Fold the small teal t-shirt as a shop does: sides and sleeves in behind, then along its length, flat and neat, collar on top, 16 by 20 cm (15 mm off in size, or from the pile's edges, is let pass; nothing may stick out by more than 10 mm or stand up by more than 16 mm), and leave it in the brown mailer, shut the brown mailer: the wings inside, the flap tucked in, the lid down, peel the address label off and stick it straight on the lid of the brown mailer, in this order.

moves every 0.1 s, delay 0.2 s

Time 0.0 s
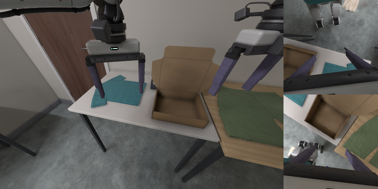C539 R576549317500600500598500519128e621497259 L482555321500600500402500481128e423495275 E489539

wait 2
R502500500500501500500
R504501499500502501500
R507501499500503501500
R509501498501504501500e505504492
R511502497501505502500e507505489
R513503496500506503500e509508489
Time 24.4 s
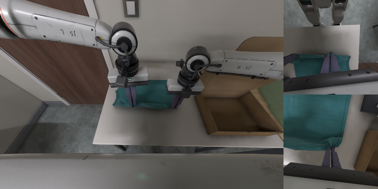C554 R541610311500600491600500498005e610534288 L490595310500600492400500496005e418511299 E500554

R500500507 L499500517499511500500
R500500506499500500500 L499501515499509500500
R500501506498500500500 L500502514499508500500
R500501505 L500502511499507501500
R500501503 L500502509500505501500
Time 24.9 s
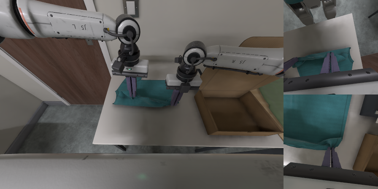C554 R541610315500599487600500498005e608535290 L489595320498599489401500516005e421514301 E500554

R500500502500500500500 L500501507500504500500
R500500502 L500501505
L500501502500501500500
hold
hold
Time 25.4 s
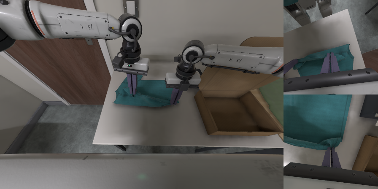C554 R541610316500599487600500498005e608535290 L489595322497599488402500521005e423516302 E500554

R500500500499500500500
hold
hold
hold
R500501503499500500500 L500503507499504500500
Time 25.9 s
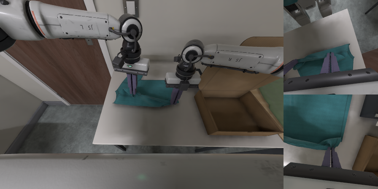C554 R541610316500599486600500498005e607535290 L489595322497599488402500522005e423516302 E500554

R500502505497500500500 L500507513498508500500
R500504506496500500500 L500510515498510501500
R500504506496500500500 L500511516498510501500
R500504506496500500500 L500513515498510501500
R500505506496500500500 L500514514498509501500
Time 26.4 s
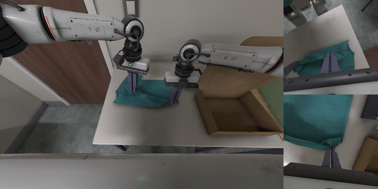C554 R541611318500598481600500498005e605536292 L489599328495599486406500535005e427520304 E500554

R500506505496500500500 L500514513499508501500
R500506504497500500500 L500514512499507501500
R500506504497500500500 L499515510499507501500
R500506504497500500500 L500516509499506501500
R500507503497500500500 L500515508499505500500
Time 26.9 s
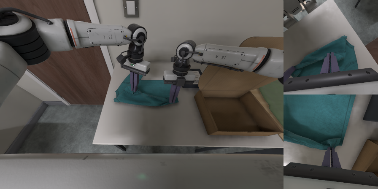C554 R541614321500596474600500498005e601538294 L489607335490598483412500548005e434526306 E500554

R500506502497500500500 L500514506499504500500
R500506502498500500500e495499503 L500513505499503501500
R500505502498500500500e496500502 L500512504500503501500
R500504501498500500500e496503502 L500511502
R499505500498500500500e496503502 L500511501500501500500
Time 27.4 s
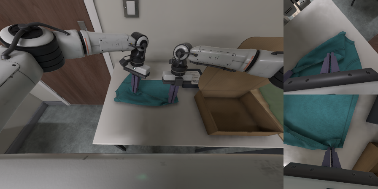C554 R541618323500595469600500498005e598540296 L489615338488598482416500555005e439532306 E500554

R499504500 L500510501
R500503500499500501500 L500508501
L500504500
hold
L500500500
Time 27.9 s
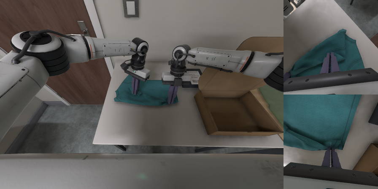C554 R541620322499594466600500498005e597541296 L489619339488598482417500556005e440534306 E500554

hold
L500500500499501500500
hold
hold
R500496500501500500500 L500490499501499500500
R500492499503500499500 L500480498502497500500
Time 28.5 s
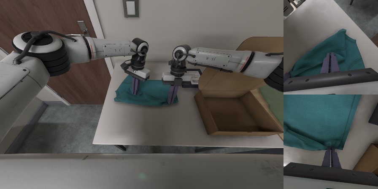C554 R541619322499594466600500498005e597541296 L489619339488597481417500556005e440534306 E500554

R500489498505500499500 L500474494502495499500e488480499
R500489496506500500500 L500473490502493498500
R500489495506500500500 L500473486502491498500
R500489494506500500500 L500474482502489499500
R500491492506500500500 L500477479502487499500
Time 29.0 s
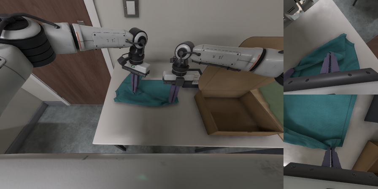C554 R541614321500597475600500498005e601537294 L489606335492598484412500547005e433525305 E500554

R501492491505500500500 L500479478503486499500
R500493490505500500500 L501482476503484499500
R500495490506500500500 L501485474503483499500
R500497488505500500500 L501491472502483499500
R501499488503500500500 L500495471502482499500e487487493
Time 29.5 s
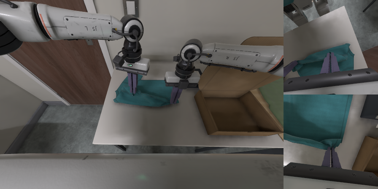C554 R541610316500599486600500498005e607534290 L489595322497599489402500521005e422516302 E500554

R500501487502500500500 L500500471502482500500e490488494
R500502487503500500500 L500504470502482500500e493490495
R500504488503500500500 L501508470502482500500
R501506489503500500500 L500510471502482500500
R500507489503500500500 L500514473502483500500
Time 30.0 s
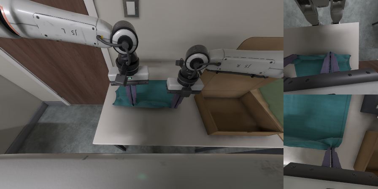C554 R541611309500600492600500498005e611534287 L490596306501600494401500488005e417510299 E500554

R500508489503500500500 L500517475502484501500
R500510490502500500500 L501520476501486501500
R501511491502500500500 L501522478501487501500
R500511492502500500500 L500524482501488500500
R500510493 L500524485501491500500e512504504
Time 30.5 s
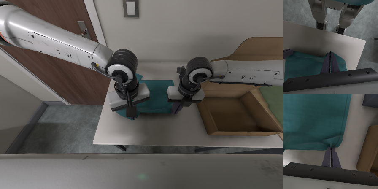C554 R542616304500600497600500498005e613536285 L490606292500600498408500460005e420510300 E500554

R500510495501500500500 L500524488501493500500e512507505
R500510497 L500523491501495500500e511510505
R499507497501500500500 L500521493500496500500
R500503496501500500540 L500517495500498500540
R504500497500500500540 L500509497500499500540
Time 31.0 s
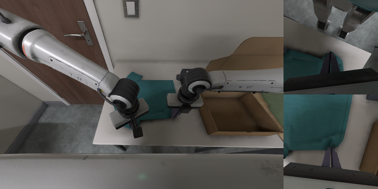C554 R541621301500600500600500498005e614539285 L490619286500600500414500449005e426515302 E500554

R508499499500500500540 L500501499500499500540
R506499500500500500540 L500498500500500500529
R503497500500501500540 L499497500500499500500
R503488500500508500527 L495489498500493500500
R504480500500515500504 L491481496500486500500
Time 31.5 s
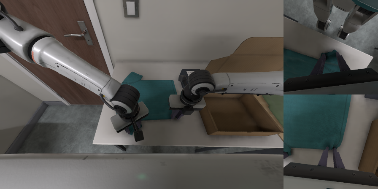C554 R544620300500600500600500497041e616538283 L490620285500600500415500447046e426516303 E500554

R504484500500517500500 L491484496500485500500
R503492500500517499500e502493499 L494492497500488500500
R502496500500517500500 L496496498500490501500
R502497499500517500496 L497496498500490501497
R502497499499517500500 L497497497500490500500
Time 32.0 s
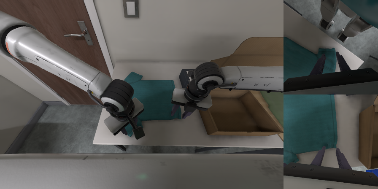C554 R546614300500600501595500468045e618535281 L486614284500600500429500429046e422511300 E500554

R502497500500517500500 L496497498500490500500
R502497500500517500500 L496497498500490500500
R503497499500517500500 L497496498500490500497
R503497499500517500500 L497496497500490500500
R502497499500516500497 L497497498500491500500
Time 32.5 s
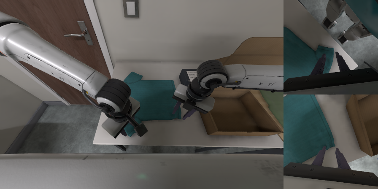C554 R547612300500600500579500439042e619535279 L484612282500600500444500417040e419510300 E500554

R501498500500510500500 L498499499500494500500
hold
hold
hold
hold
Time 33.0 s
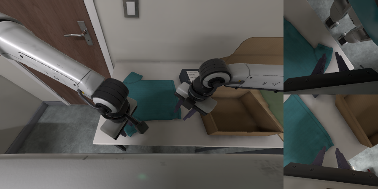C554 R547611300500600500569500427039e619535279 L483611282500600500452500412040e419510299 E500554

hold
R500501500500505500500 L503500501500493500497e504497500
R500502501500511500496 L505501501500486500500
R500502502500514500500 L506502502500484500500
R500502502500514500500 L506503502500484500500
R500502501500514500500 L506503502500483500496
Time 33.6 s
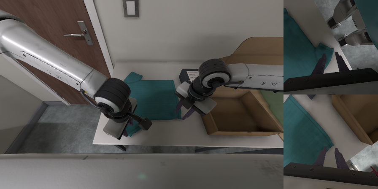C554 R547612300500600500559500419035e619535279 L485611282500600500467500406037e421509300 E500554

R500502501500514500495e499498501 L506502502500483500494
R500502502500514500500 L507502502500484499500
R500502502500514500500 L506502502500484499497
R500503501500513500500 L506502502500483500500
R500503501500513500500 L506502502500484500500
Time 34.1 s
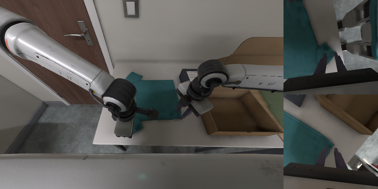C554 R547613301500600500533500405030e619536279 L489613284500600500501500400028e424511301 E500554

R500502501500512500500 L504503501500485500500e505499501
R500502500500510500497 L501503500500485500500e504498500
R500502500500508500497 L500502500500486500500
R500502500500508500497 L499502500500486500500
R500502500500508500497 L499502500500486500500
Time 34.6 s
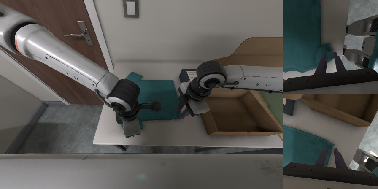C554 R547614301500600500515500401030e619537279 L490614284500600500527500404028e426511301 E500554

R500503500500509500500 L500502500500486500500
R500503500500509500500 L500502500500486500500
R500503500500508500500 L500504500500486500500
R500507500 L500508500
R500513500 L500513500500497500500
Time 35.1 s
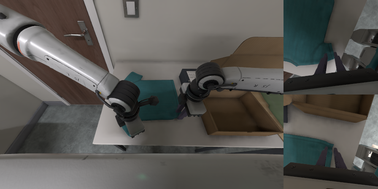C554 R547616301500600500499500400027e619538279 L490616284500600500551500414028e426512302 E500554

R500514499500500500500 L500514500
R500512500 L500512500
R500510500 L500510500
R500508500 L500508500
R500505500 L500504500
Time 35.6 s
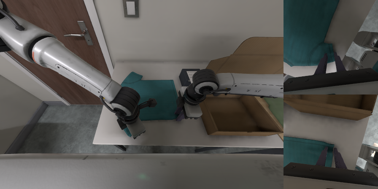C554 R548622301500600500498500400027e618541280 L490623284500600500554500416028e428516303 E500554

L500502500
hold
hold
R500502501500500500497 L499502501500501500495
R500502502500500500493 L499502502500501500490
R500502502 L499502503500500500490
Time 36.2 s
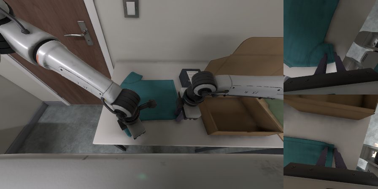C554 R547623302500600500498500400027e618541280 L490623284500600500553500415028e428516303 E500554

R500502503499500500489 L498502503500500500490
R500502502 L498502502500500500495
R500502502500500500497 L498502502500500500493
R501502502 L498502503
R501502502499500500494 L498502503500500501491
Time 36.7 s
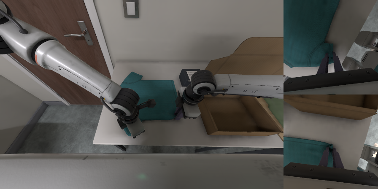C554 R547623303500600501498501400013e618541280 L489623285501600500553500415018e427516303 E500554

R500502503499500500494 L498502503500500501494
R500502504 L497502503e501496499
Re499497501 L498502503e500497499
L499502502500500500500
hold
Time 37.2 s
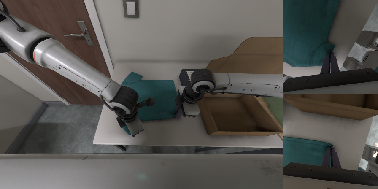C554 R547623304500600500498500400005e617540281 L489623286500600500553500415004e427515303 E500554

hold
hold
R501501501 L499497501
R501499501 L499492501
R500498501500500500495 L500487502500502500500
R500496501499500500500 L500484504499503500500
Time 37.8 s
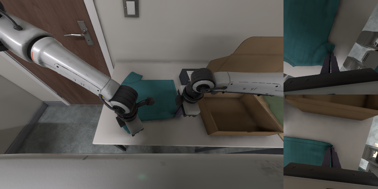C554 R548622304500600500498500400004e617540281 L488620287500600500553500415004e426514302 E500554

R500495501498500500500 L500483506499504500500
R500494502498500500500 L500483508498505500500
R500494503498500500500 L500483510498507500500
R500494504497500500500 L500483513498508500500
R500494505496499500500 L500484514497509500500
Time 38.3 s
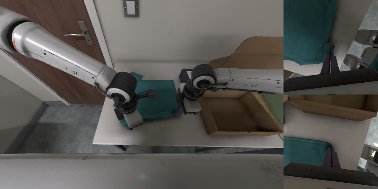C554 R548620305500600497498497400003e617539281 L488612290500600498546498411004e422510300 E500554

R500495505495499500500 L500485516497511500500
R500495505495499500500 L500487518497512499500
R500495505495500500500 L500488519496513499500
R500495506495500500500 L500490521496513499500
R500496507495499500500 L500491522496514499500
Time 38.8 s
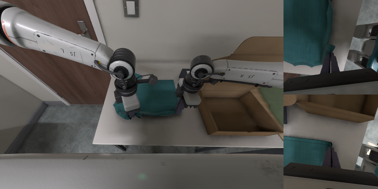C554 R548617308500599488499488401003e615538284 L488604299500600492526492404004e418511299 E500554

R500496507494499500500 L499493522496515498500
R500496507494499501500 L500495522496515498500
R500497506494499501500 L500497523496515498500
R500498506494500500500 L500499523496516498500e507507504
R500499506494500500500 L500501523496516497500
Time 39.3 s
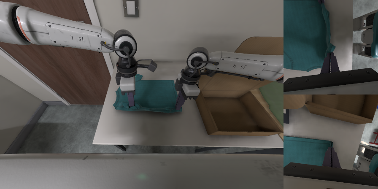C554 R547614312499597476501476403003e611538287 L488600313500598482496482402004e419515301 E500554

R500499507495499500500 L500503522496515497500
R500499506495499500500 L500505521497514497500
R499500506495499501500 L500506521497513497500
R499501505495499501500 L500508520497512497500
R500501505495500500500 L500510518497512497500
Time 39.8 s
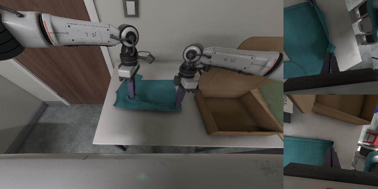C554 R547614315499595468502468405003e606539291 L488602323500597476471477407004e424522304 E500554

R500501505496500500500 L500512516498511498500
R501502505497500500500 L500513515498509498500
R500503504497499500500 L500515512498508498500
R500504503497499500500 L500515510499507498500
R500504502498500500500 L499514508499505498500
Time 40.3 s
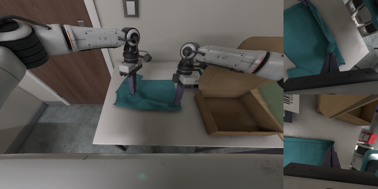C554 R547615318499592460503460408003e602540293 L488610332499595470452473416004e431529306 E500554

R500503501499500500500 L500513506499503499500
R500503501499500500500 L500512504500502500500
R501503501 L500511502
R500503500 L500510502500501499500
R500502500 L500508501
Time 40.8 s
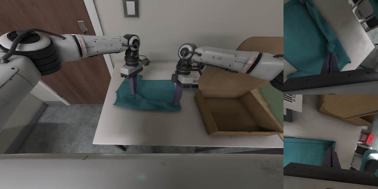C554 R547617318499591458503458409003e600542294 L488616335499595469448473419004e435534306 E500554

L500505500
hold
hold
hold
R500499501498500500500 L499492497500496502500
R500498503 L498484492500491503500
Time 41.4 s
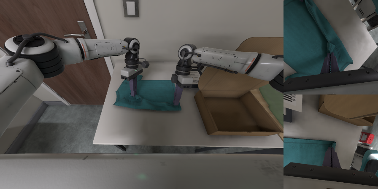C554 R547617318499591458503458409003e601542295 L488618335500595469447473419004e435536306 E500554

R500497503497500500500 L496482489499488504500
R500497503 L495484488498486505500
R500498504498500500500 L495488486498485505500
R500499504498500500500 L495493487498485505500
R500501504496500500500 L496501492496488504500
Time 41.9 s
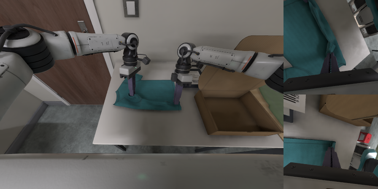C554 R547616320499589455503455411003e598542296 L486610330499595468466469411004e429530305 E500554

R500503504495500500500 L498508498495492503500
R501504503495500500500 L499513504495496502500
R501505502496500500500 L501515508495499501500
R500504503497500500500 L501514509495501500500
R500503504497500500500 L501513508496502499500
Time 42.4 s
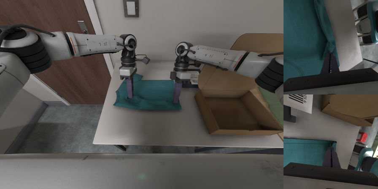C554 R548617322499585448503448415003e593544298 L485613328499592461483461409004e432534306 E500554

R501503504498500500500 L500510507497502499500
R500503502498500500500 L501506505498501500500
hold
L500501501
hold
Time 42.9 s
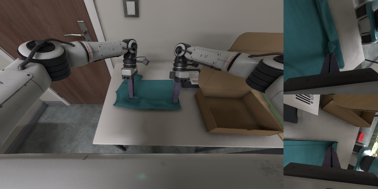C554 R547618323499583444503445417003e589545300 L485618331499589455480455413004e439539306 E500554

hold
R500500501501500500513 L500500500500500500512
R500500501502500500500
R501500501504500500500 L500500501
R501500501506500500517 L500500502503500500513
R501501503510500500500 L501502506508501500500
